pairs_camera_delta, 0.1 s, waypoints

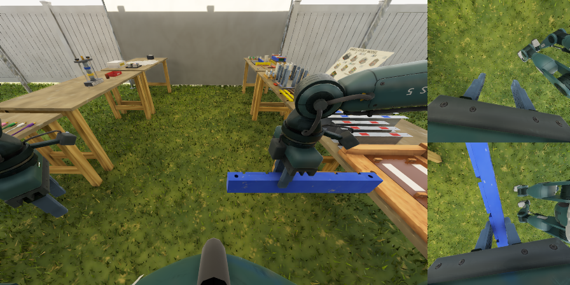R 169 89 362, 0 79 61, 0 61 -79, 26. L -369 139 339, 0 79 62, 68 45 -58, 57. Base. Head 0 38. Camera 534, 0 -79 -62

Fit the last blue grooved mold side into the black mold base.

R: position x=+0 y=-2 z=-1 rotation rx=+0.3 ry=-0.2 rz=-0.4 grip=-26 | L: position x=+0 y=+0 z=+0 rotation rx=+0.1 ry=+0.0 rz=+0.0 | base forward=+12 left=+0 turn_left=+0.0 | head pan=+0.4 tilt=-0.2
